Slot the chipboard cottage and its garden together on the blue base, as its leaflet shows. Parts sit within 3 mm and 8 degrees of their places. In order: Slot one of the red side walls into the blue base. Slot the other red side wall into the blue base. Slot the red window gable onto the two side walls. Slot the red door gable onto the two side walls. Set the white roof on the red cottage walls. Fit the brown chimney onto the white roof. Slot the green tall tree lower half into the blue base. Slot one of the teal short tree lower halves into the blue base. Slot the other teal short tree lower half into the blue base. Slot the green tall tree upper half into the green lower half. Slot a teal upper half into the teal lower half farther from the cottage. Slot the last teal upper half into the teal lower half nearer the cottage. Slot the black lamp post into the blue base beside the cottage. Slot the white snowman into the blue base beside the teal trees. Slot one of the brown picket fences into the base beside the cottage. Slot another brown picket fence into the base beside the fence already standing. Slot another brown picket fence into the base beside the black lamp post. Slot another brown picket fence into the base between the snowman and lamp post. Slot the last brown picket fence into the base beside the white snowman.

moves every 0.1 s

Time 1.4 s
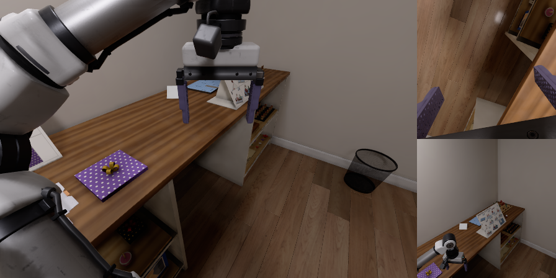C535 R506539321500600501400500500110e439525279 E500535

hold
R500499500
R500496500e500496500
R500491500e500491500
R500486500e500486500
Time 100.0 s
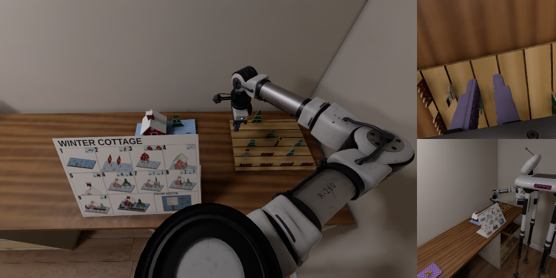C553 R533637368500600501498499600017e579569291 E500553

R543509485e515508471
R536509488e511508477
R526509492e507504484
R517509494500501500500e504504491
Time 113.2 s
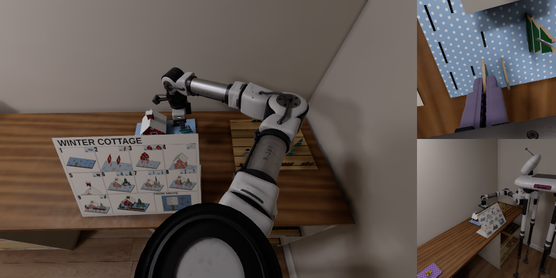C553 R472643375501600500491500600002e546574325 E500553

R474513500
R485513500
R494509500
hold
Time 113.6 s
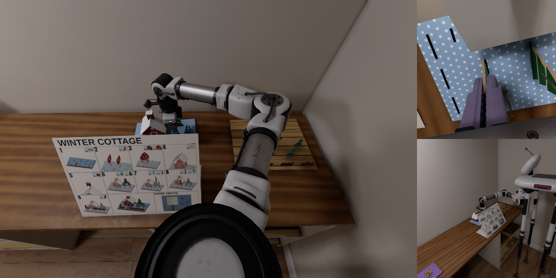C553 R464647375500600500491500600002e540577328 E500553

hold
R500500500500499500500
hold
hold
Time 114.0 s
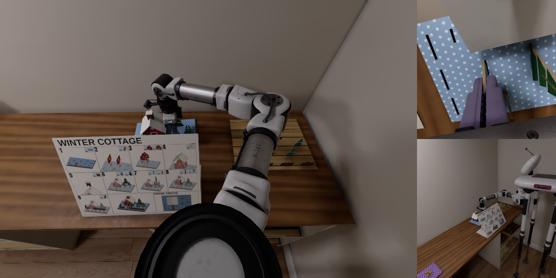C553 R464648375500600500490500600002e540577328 E500553

R500503500
R500505500
R500509500
R500510500
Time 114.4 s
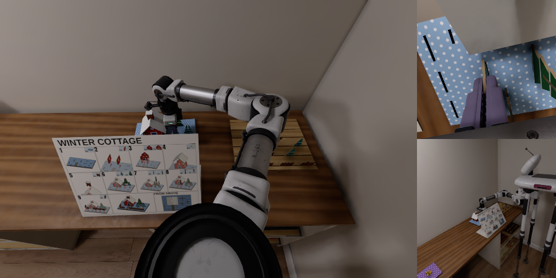C553 R464650375500600500490500600002e539578328 E500553

R500510500
R500508500501500501500
R500505500
hold
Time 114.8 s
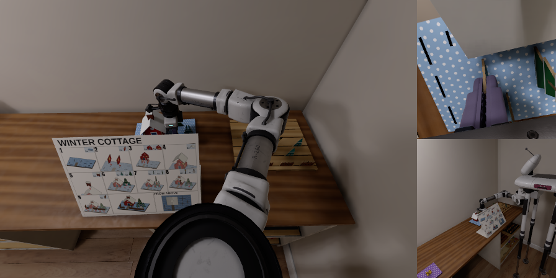C553 R464653375500600501490499600002e540580328 E500553

hold
R500501500500500500515
R500500500
hold
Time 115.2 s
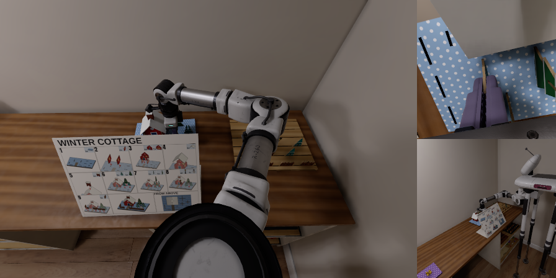C553 R464653375500600501490499600006e540579328 E500553

hold
hold
hold
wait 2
R500489500
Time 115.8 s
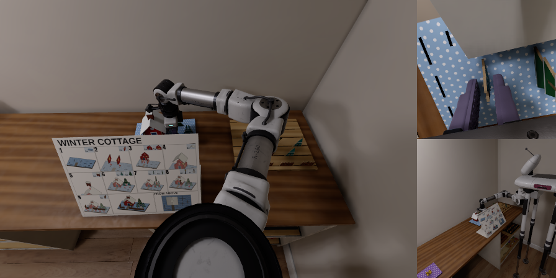C553 R464653375500600501490499600017e540580328 E500553

R502477501e503493499
R508469502500501500500e507489497
R516470504e511486495
R531475508
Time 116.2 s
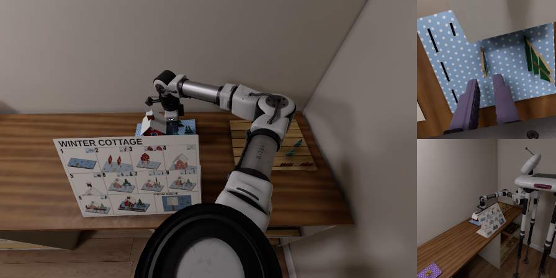C553 R466644375500600501491499600017e543576326 E500553

R544482511499501500500
R552486513
R553490513500501500500
R553492512500501500500
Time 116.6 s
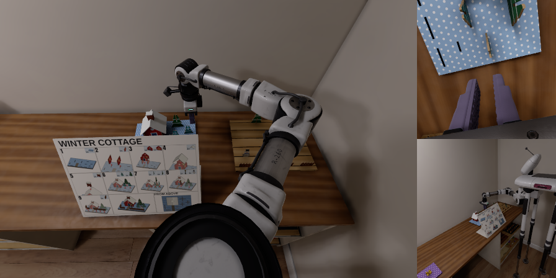C553 R487636380499600501492499600017e554572320 E500553

R553494513500502499500
R554495513
R553496513500501500500
R553496513500501500500
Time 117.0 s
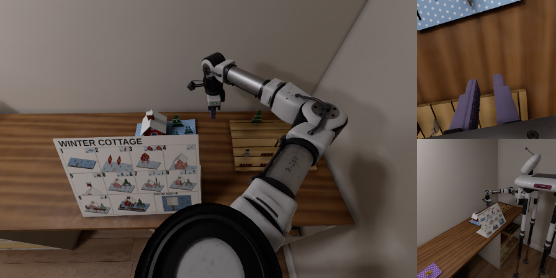C553 R509634385500600501494499600017e562571313 E500553

R553497513500502500500
R554497513
R554497513500501500500e509504491
R553498513500501499500
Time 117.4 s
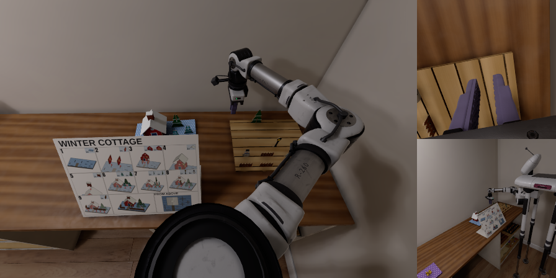C553 R532633391499600500496500600017e567571308 E500553

R552499513500502499500
R553499513
R551500512500501500500
R545502511500501500500
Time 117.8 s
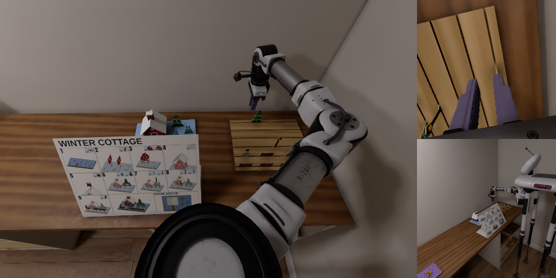C553 R554632396500600500498500600017e568571307 E500553

R538503510
R528504507500501499500
R518505505
R508504503
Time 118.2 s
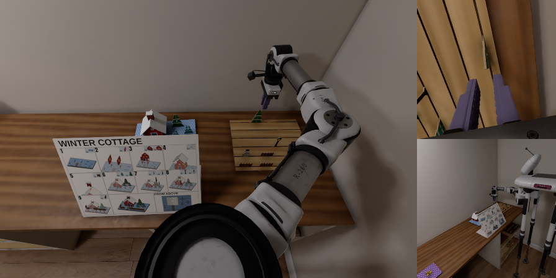C553 R566634399500600500499500600017e566572309 E500553

R503502501
hold
hold
R499510500
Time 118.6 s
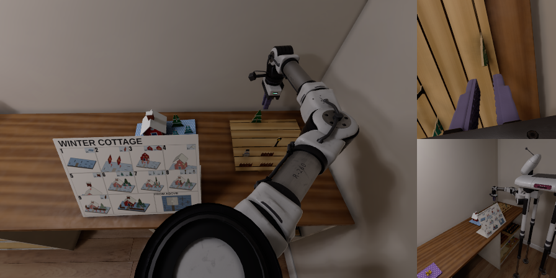C553 R567634399500600500499500600017e566573309 E500553

R499521500
R499529500
R500530500
R500531499
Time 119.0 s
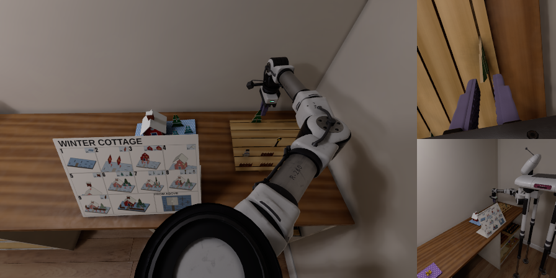C553 R567646399500600500499500600017e566578309 E500553

R500530500
R500521500
R500511500
hold
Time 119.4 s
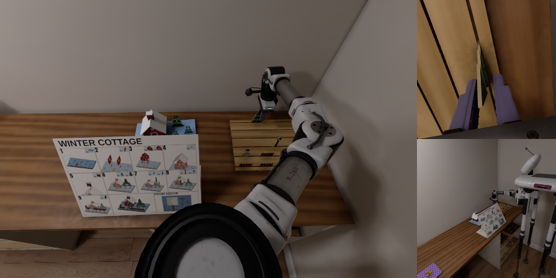C553 R567654399501600500499500600017e565582310 E500553

hold
R500500500500500500482
hold
hold
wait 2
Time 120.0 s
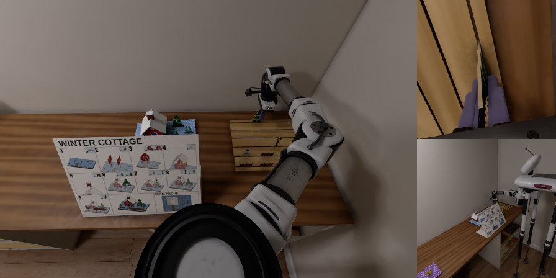C553 R567654399501600500499500600002e565582310 E500553

hold
hold
hold
R499490500
R496481500500499500500
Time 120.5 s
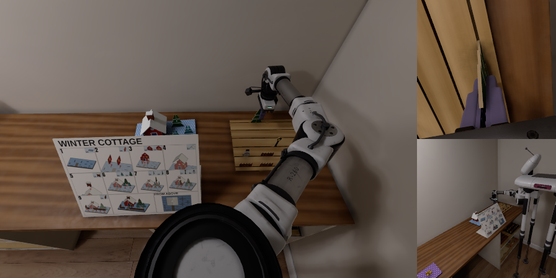C553 R567652399500600500499500600002e565582309 E500553

R485475499500493500500
R471476499500486501500
R462480499500482501500
R459483499500481500500
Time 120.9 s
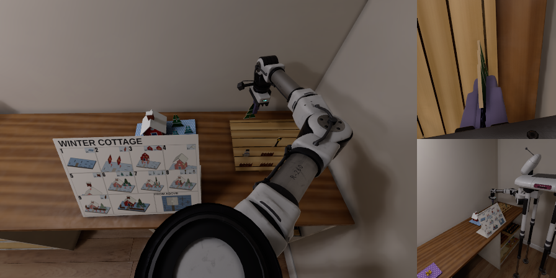C553 R554642398500600500480500598002e566577309 E500553

R458487498500481500500
R458488499500481500500
R458489499500480500500
R458490499499480500500
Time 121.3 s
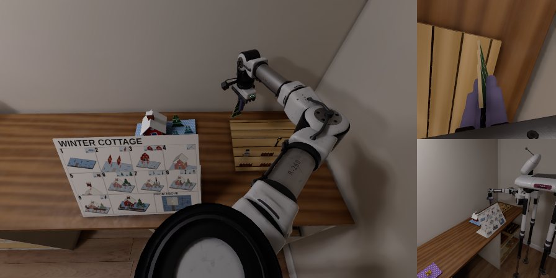C553 R537637398501600501453500588002e563573312 E500553

R459491498499481501500
R458491498500481501500
R459491498500481500500
R458492499500481500500
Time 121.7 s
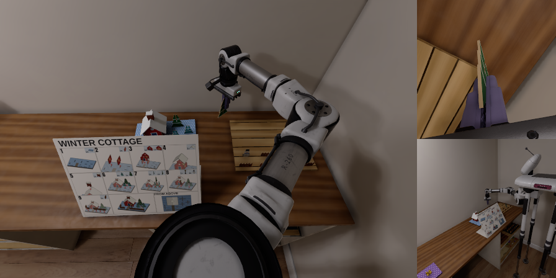C553 R520633397500600500431500572002e559571316 E500553

R459492499500481500500
R459493499500481501500
R458492498500481501500
R458493498500481500500e481502513
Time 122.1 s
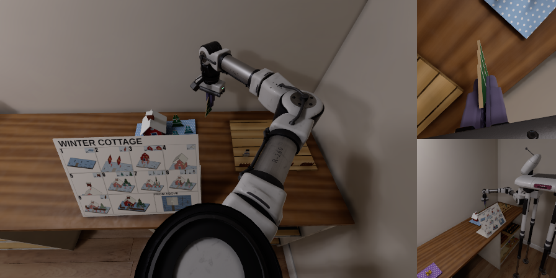C553 R504631397500600500415500553002e552570321 E500553

R459493499500480500500e479499513
R459494499500480500500e479499512
R459493499500481500500
R458494498500481500500
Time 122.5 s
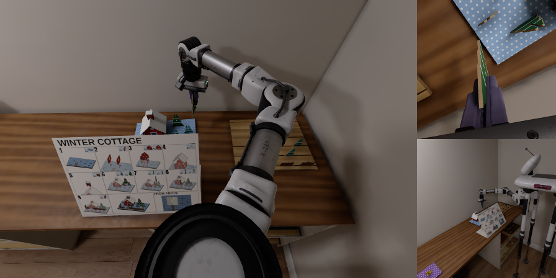C553 R485627397500600500403500524002e543569326 E500553

R459496498500481500500
R460496499500482500500
R464497499500484501500
R470499499500486501500
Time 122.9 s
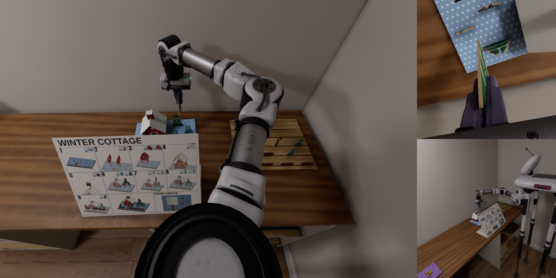C553 R469625396500600500400500500002e532568331 E500553

R478503499500490500500
R485505499500493500500
R492504500
hold
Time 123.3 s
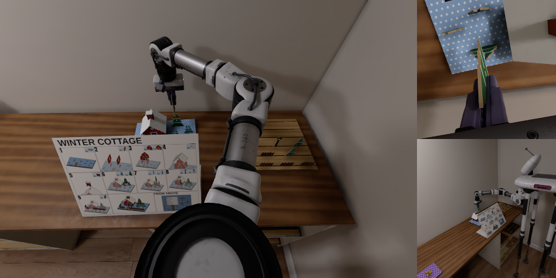C553 R464627396500600500400500491002e528569333 E500553

hold
hold
R501502500
R501505501500499500500
R501508501
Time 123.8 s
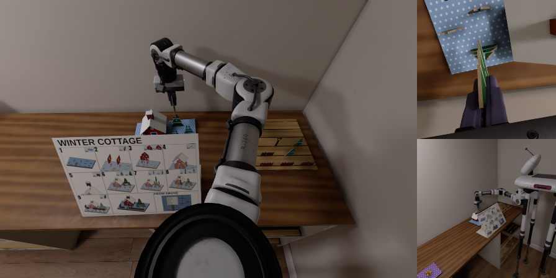C553 R464628396500600500400500490002e528569333 E500553

R500511501
R500519500
R500527499501500500500
R500531499
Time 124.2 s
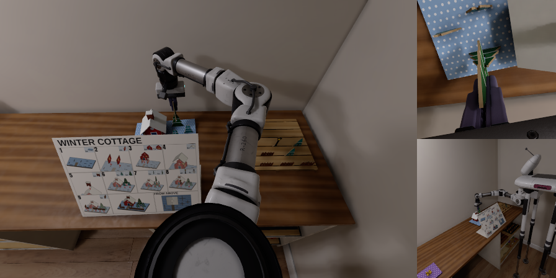C553 R464637396500600501400500490002e528573333 E500553

R500531500
R500534500
R500534500501500500500
R500523500
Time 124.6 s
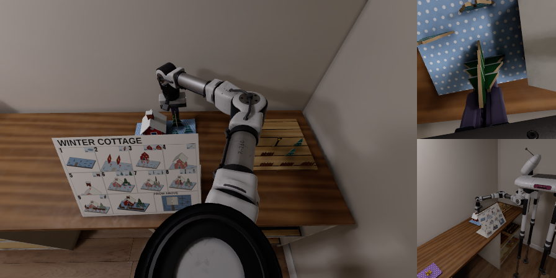C553 R464650396500600501400500490002e527580333 E500553

hold
hold
hold
R500501500500500500516
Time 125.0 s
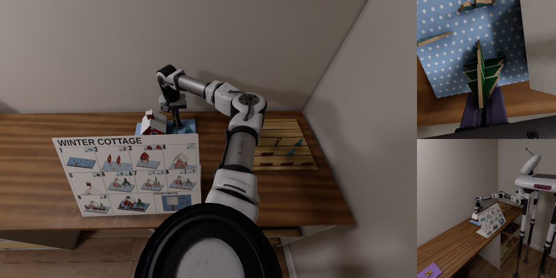C553 R464651396500600501400500490002e527581333 E500553

hold
R500500500
hold
hold
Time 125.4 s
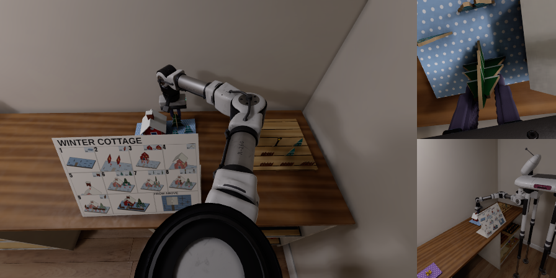C553 R464651396500600501400500490018e527581333 E500553

hold
hold
hold
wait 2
R500487500
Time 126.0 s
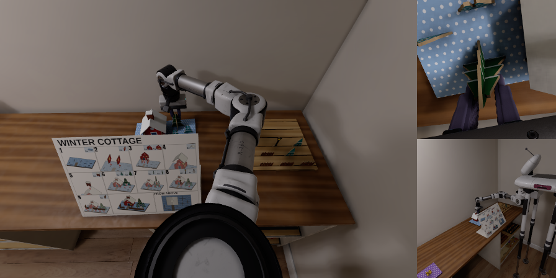C553 R464651396500600501400500490018e527581333 E500553

R500472500
R501458500
R503453499500501500500
R515460495500506500500
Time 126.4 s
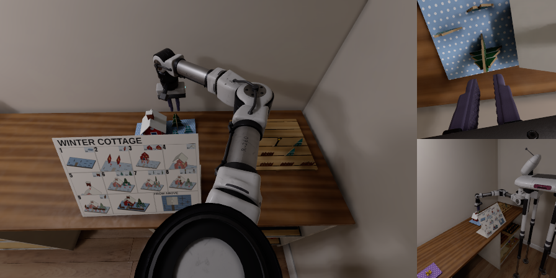C553 R465633396500600502400500491018e529573332 E500553

R530473489499511500500
R544485485499516500500
R551492483500519500500
R554497481500520500500e547501474
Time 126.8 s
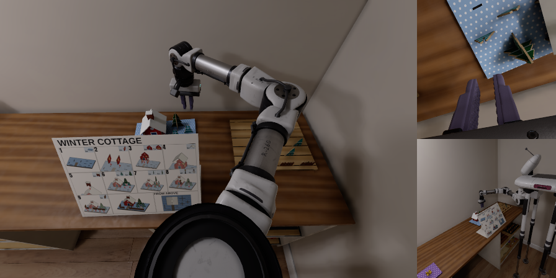C553 R483628389500600502401500515018e544568326 E500553

R554500481499520500500
R554502481499520500500
R554504481500519500500
R554504481500519500500
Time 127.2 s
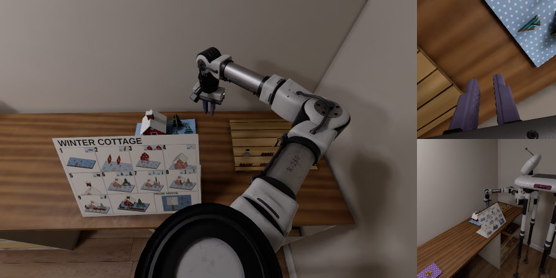C553 R506629381500600502409499542018e561569313 E500553

R553505481499520500500
R553505481499520500500
R554505481499520500500
R554505481500520500500
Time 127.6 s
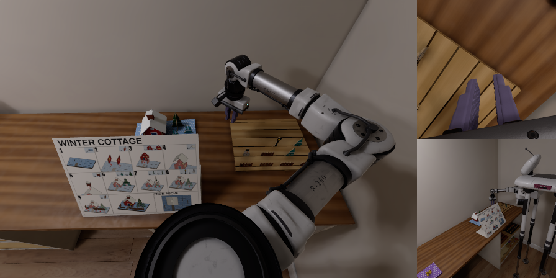C553 R528631373500600501425499566018e574569299 E500553

R554505481500519500500
R554505481499519500500
R553505481499520500500
R553505481500520500500
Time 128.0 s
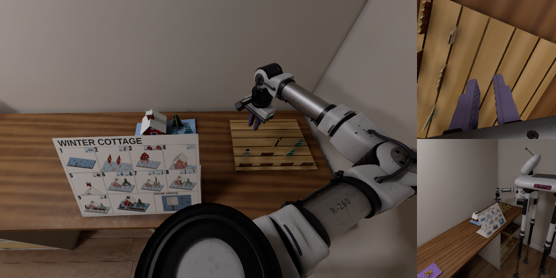C553 R550633365500600500447500585018e583570283 E500553

R554506481500520499500
R554506481500520499500e511506469
R554506481499519500500
R553507481500519500500
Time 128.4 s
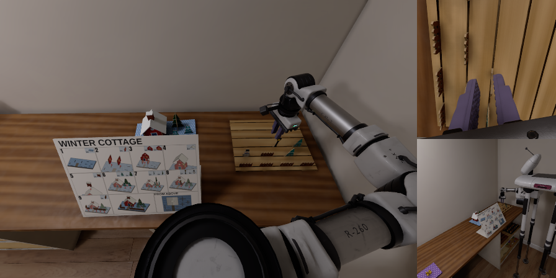C553 R573636357500600500472500596018e588572270 E500553

R552508482500519500500
R546508484500517500500
R539509486500514500500
R528509490500510500500
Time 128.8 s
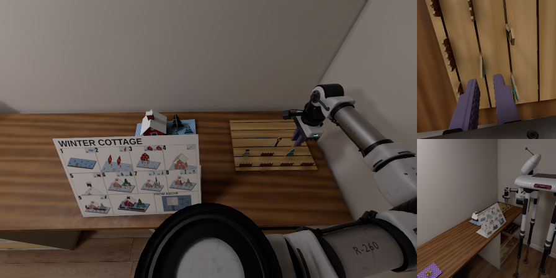C553 R591640350500600500495500600018e590573261 E500553

R518509494500507500500
R508506498
R503502499
hold
hold
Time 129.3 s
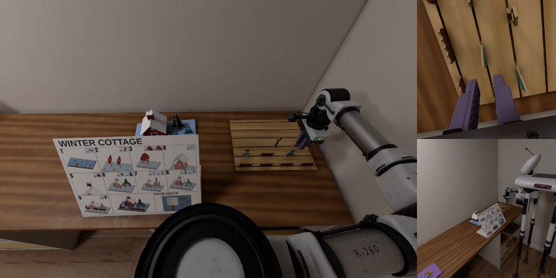C553 R594642349500600500499500600018e590575259 E500553

R500509500
R501518500
R501524499
R500524500
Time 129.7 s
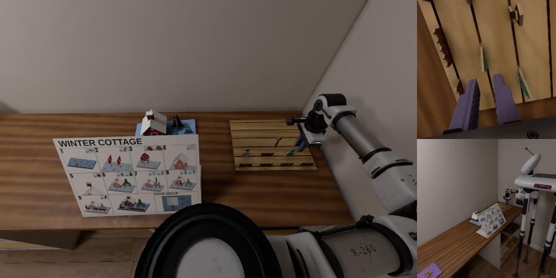C553 R594647349500600500499500600018e590577259 E500553

R499525500
R500524500
R500518500
R500510500
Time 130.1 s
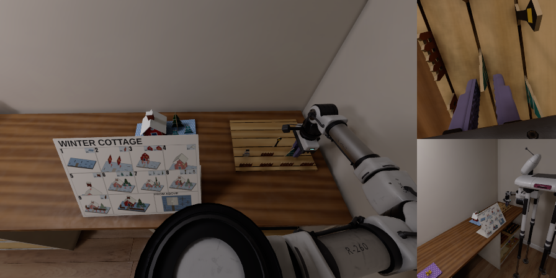C553 R594657348500600500499500600018e589582260 E500553

hold
hold
R500500500500500500482
hold
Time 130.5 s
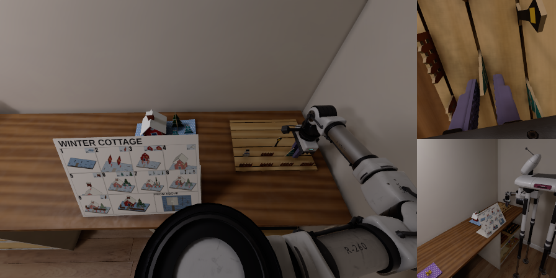C553 R594658349500600500499500600017e589582260 E500553

hold
hold
hold
hold
R499488500
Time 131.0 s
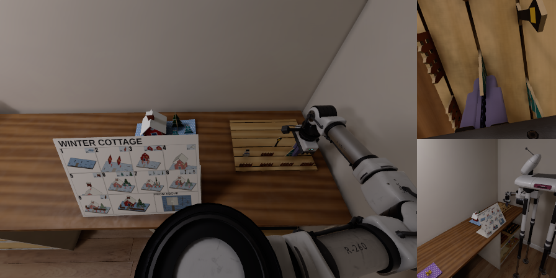C553 R594658349500600500499500600002e589582260 E500553

R497477501500499500500
R485468502500494500500
R470467503500489500500
R459471505500484500500e500486505
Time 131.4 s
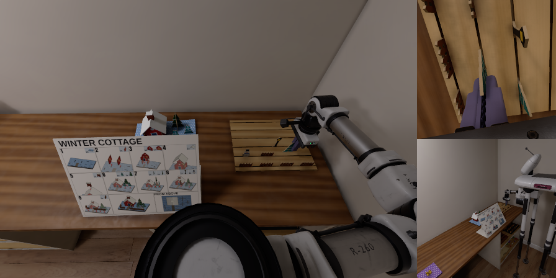C553 R588646350500600501491499600002e590576260 E500553

R453479506499482500500e498491512
R450485508499480500500e498495515
R450488509500480500500
R450492509500480501500
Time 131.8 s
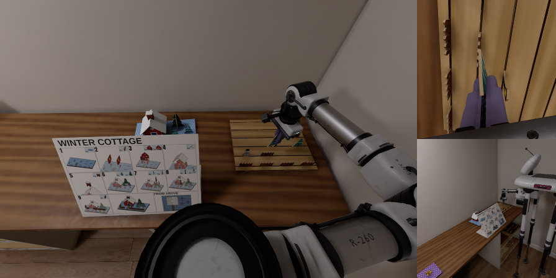C553 R571639352501600500468500595002e589573266 E500553

R451493510500481500500
R451495511500481500500
R451496512500480500500
R451496513500480501500
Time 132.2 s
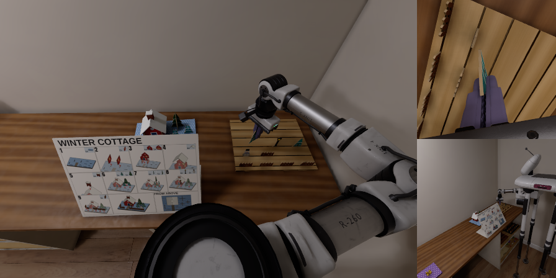C553 R548636357501600500440500580002e586571277 E500553

R452497514500480501500
R452498514500481500500
R452498515500481500500
R453498516500480500500
